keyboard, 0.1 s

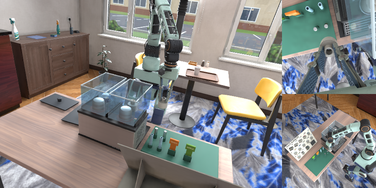R 177 442 891, 0 100 0, -93 0 37, 24. Base. Camera 691, 5 44 90, 99 -11 0

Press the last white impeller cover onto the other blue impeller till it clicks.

> r24 x23
